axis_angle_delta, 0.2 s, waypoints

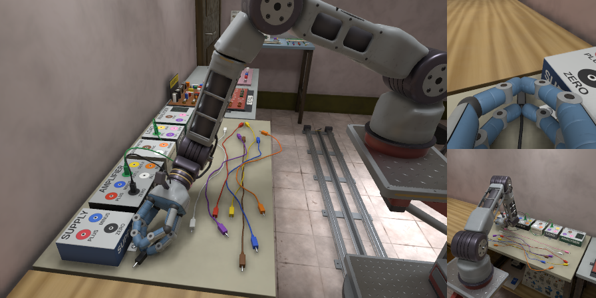R 867 357 29, 27 86 -43, 95 -30 0, 0, tips 18 -4 145, 18 4 146, -18 8 147, -18 -8 147. Base. Camera 659 776 514, 9 -86 -49, -99 -11 2

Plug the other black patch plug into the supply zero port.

position: 0.0 0.0 0.2; rotation: -0.94 0.34 0.00 1.1; thumb: 0.0 3.1 -2.3; index: 0.0 -4.4 -3.9; middle: 0.0 -4.6 -3.9; ring: 0.0 4.6 -3.9
base: 0.0 0.0 0.0
